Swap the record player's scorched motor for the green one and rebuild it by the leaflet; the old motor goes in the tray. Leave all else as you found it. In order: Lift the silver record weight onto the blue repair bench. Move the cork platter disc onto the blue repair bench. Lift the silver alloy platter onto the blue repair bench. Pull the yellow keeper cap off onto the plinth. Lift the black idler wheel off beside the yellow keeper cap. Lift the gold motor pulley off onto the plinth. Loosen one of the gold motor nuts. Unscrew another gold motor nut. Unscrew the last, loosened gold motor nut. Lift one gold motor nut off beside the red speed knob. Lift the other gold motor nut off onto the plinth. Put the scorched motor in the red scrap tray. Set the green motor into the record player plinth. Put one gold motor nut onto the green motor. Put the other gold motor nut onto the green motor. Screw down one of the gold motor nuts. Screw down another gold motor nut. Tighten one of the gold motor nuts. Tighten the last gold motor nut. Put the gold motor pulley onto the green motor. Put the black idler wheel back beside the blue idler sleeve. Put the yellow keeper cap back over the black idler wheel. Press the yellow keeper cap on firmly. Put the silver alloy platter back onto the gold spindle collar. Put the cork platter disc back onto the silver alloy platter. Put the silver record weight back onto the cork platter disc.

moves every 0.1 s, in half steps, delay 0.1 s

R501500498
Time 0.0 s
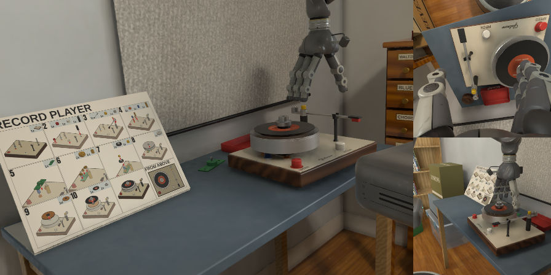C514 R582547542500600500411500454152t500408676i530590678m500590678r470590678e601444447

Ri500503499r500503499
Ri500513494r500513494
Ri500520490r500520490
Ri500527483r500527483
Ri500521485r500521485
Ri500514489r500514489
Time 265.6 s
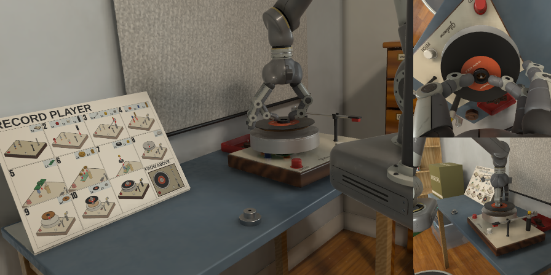C514 R550564529498600500400498504028t500472659i530594676m500523660r470595676e593441457

R500506500
R500504500
hold
hold
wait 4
R500504500
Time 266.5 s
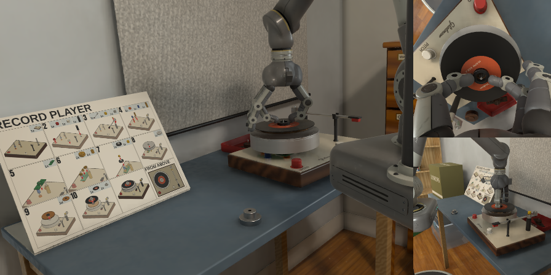C514 R550566529498600500400498504028t500472659i530594676m500523660r470595676e593441458

R500510500
R500512500
R500510500t500507497m500489495
R500506500t500503499m500496498
Rt500499500m500501500
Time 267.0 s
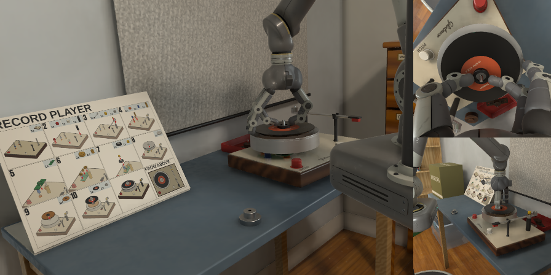C514 R550568529498600500400498504028t500471659i530594676m500523660r470595676e592442459

R500504500t500498500m500502500
Rt500496500m500504500
Rt500495500m500505500
Rt500495500i500513493m500506500r500514493
Rt500498500i500522488r500520489
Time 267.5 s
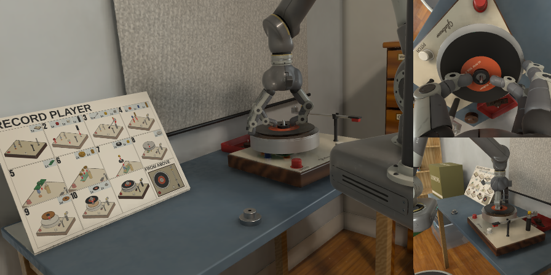C514 R550568529498600500400498504038t500467658i530597675m500528660r470598675e592442459

Rr500519488
R500496500t500501500i500513492r500514489
R500484500i500511492r500511491
R500472500
R500466500i500505495
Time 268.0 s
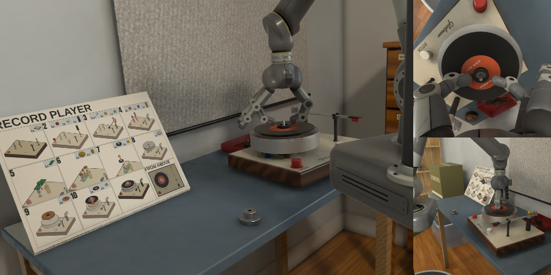C514 R550564529498600500400498504040t500467658i530623658m500530660r470623658e593441457

R500470500i500502498r500502498
R500482500i500502498
Ri500503497
R500500500i500504496
Ri500504496
Rm500501500
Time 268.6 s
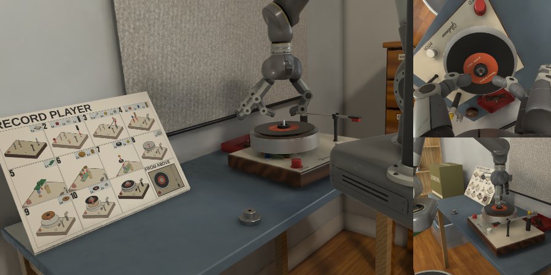C514 R550561529498600500400498504040t500467658i530621660m500530660r470624657e593440455

Rt500493507m500507507
Rt500477517m500526517
Rt500457519m500546518
Rt500451511i500503497m500549509
Rt500466503
Rt500479497m500515498
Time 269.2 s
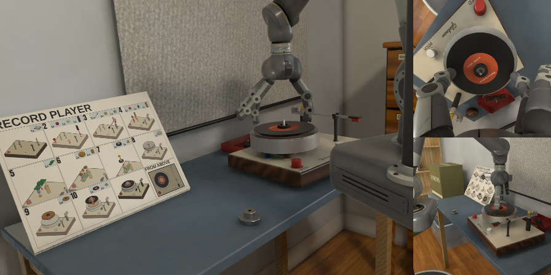C514 R550561529498600500400498504152t500413678i530620661m500588678r470624657e593440455

Ri500503497
Rm500501500
R501496498t500503499i500505496m500495500
R498484493t500511500m500488500
R493472483t500511500m500488500
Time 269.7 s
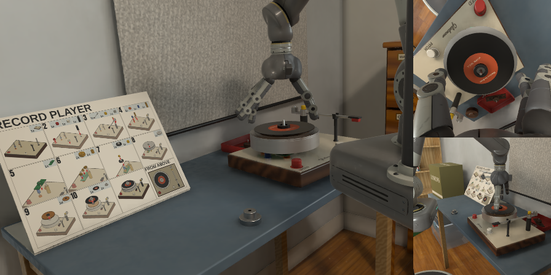C514 R550559528498600500400498504148t500413677i530622660m500584678r470624657e593440454

R485476465t500510499m500489499
R478488448t500508499m500489499
R478500448t500507500m500488500
R481508453t500506500m500487500
R478516448499500502500t500507500m500487501
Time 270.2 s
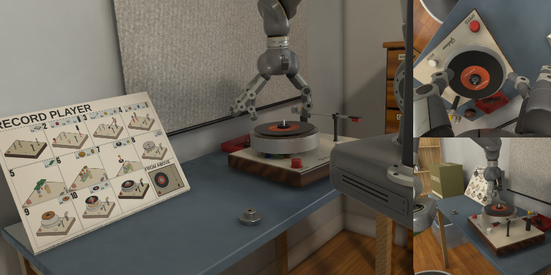C514 R545557516498600500400498504116t500426676i530623659m500565678r470624657e593437445

R474522436499500502500t500508499m500488500
R469526421t500508499m500488500
R463532413499500502500t500509500m500488500
R462536408t500509500m500488500
R462536408t500510500m500488500
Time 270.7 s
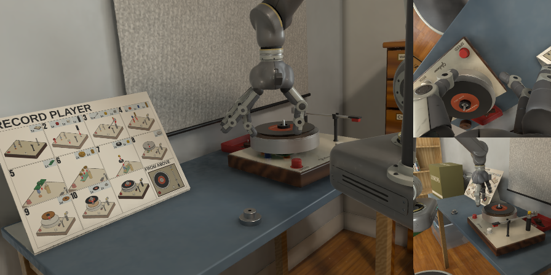C514 R535565495497600501400497505086t500437676i530623659m500546678r470624657e592436437

R462534408499500502500t500510500m500488500
R462534408t500510500m500488500
R462534408t500509500m500495500
R462534410t500511500m500495500
R464534411t500512500m500496500
